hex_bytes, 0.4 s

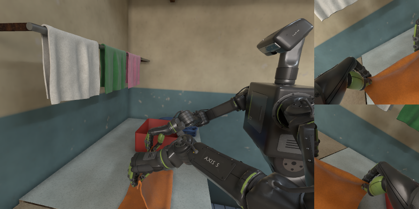R -18 358 666, -32 94 -14, -94 -29 17, 1, tips 15 35 125, 21 51 126, 5 52 127, -13 47 122, -27 49 109. L -50 359 475, -24 94 24, 95 29 -16, 0, tips 15 -37 125, 21 -52 126, 6 -51 127, -12 -47 122, -27 -49 109. Base. Camera 487, 1 21 98, 100 -4 0

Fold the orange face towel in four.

82B70E6B2863802813FFF80080080080080080080080080080080080080080080085D8FE6B97A97FE7F0FFF800800800800800800800800800800800800800800800800800800
